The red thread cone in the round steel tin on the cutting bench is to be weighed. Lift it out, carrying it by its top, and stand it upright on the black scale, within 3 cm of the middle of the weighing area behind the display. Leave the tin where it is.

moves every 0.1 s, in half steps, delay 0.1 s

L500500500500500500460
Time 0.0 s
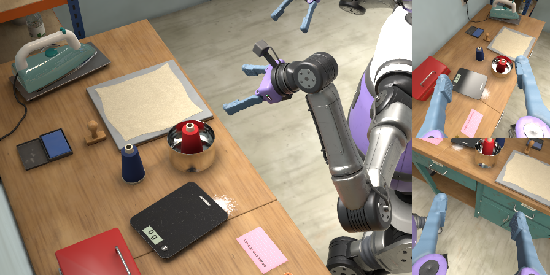C546 R546809669447559439430511571100e610837741 L504755538428556542538482591100e571792481

L496506512500500500460
L488518532499500498460
L484532550496498498460
L480546562493498497500
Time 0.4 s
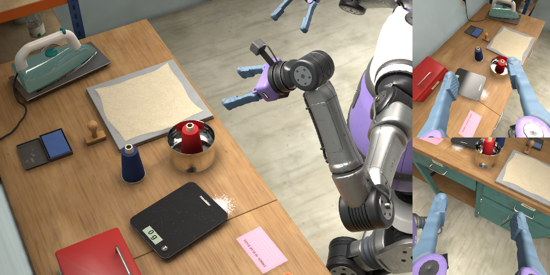C546 R546809669447559439430511571100e610837741 L502759544429557540538483591060e573788480

L480560570492498496500
L481570571492496496500
L483576570492496496500
L485580566491496494500
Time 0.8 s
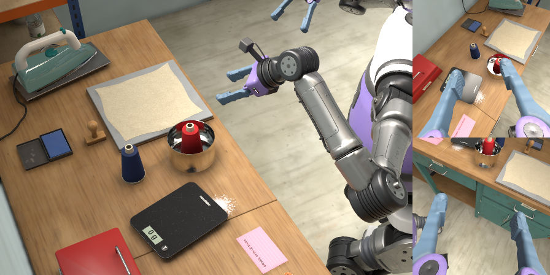C546 R546809669447559439431511571100e610837741 L498774560430562534534488593058e577775481

L486584563491496494500
L484584562491496494500
L483584560491496494500
L482586559491498494500e453432559
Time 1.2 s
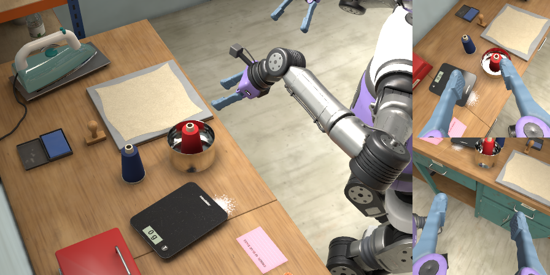C546 R546809669447559439431511571100e610837741 L494792573432568526530493595058e574755490

L481588557492498496500e441446565
L479588554492498496500
L477582548493498497500
L475576541495498496500
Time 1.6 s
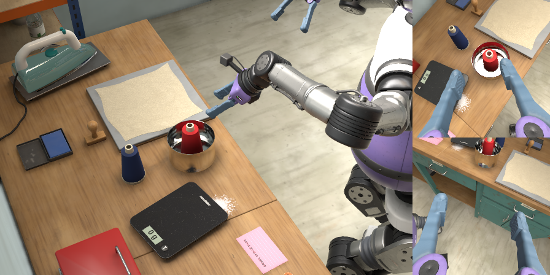C546 R546809669447559439431511571100e610837741 L489811585434572520528499596058e560745506

L475566534
L475554527500500500500
L476542519500500500500e458530520
L479532512e466534507
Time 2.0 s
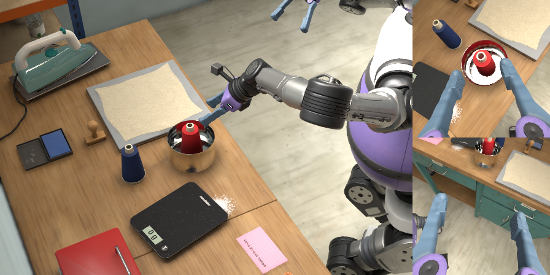C546 R546809669447559439431511571100e610837741 L484824591435574519527500596058e548747515

L485520506e481520504
Le494508502
hold
hold
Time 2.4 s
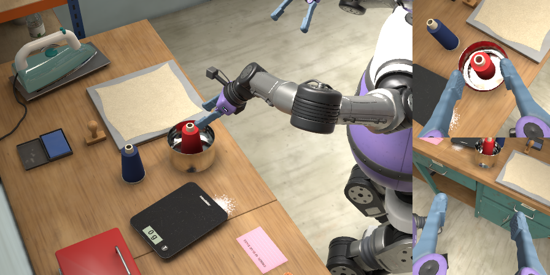C546 R546809669447559439430511571100e610837741 L482826592435573519527500596058e546750515

L497502499
L488510501
L477520502
L469528504
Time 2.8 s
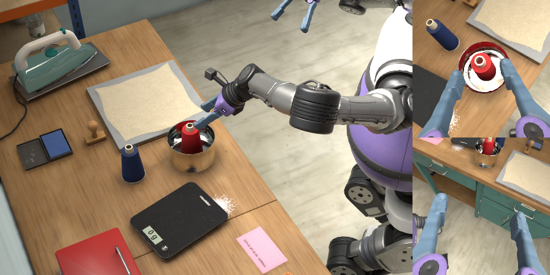C546 R546809669447559439430511571100e610837741 L479829592435573519527500596058e544751516

L469532504
L473528507
L477524506
L483518504
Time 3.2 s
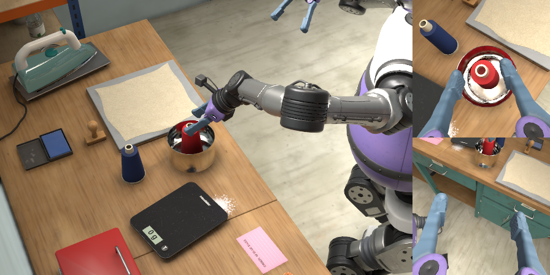C546 R546809669447559439430511571100e610837741 L473835593435574519527500596058e540754520

L488512504
L494506502
hold
hold
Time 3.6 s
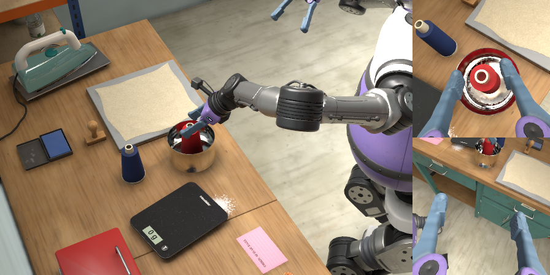C546 R546809669447559439430511571100e610837741 L472837593435573519527500596058e538755521

L500500500500500500460
L500500500500500500460
L500500500500500500460
hold
L500500500500500500460
L500500500500500500479
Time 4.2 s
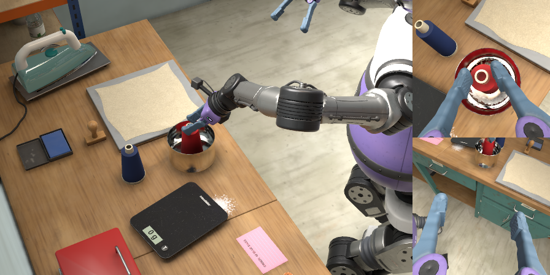C546 R546809669447559439430511571100e610837741 L472837593435573519527500596021e538755521

hold
hold
L500498500
L500484500
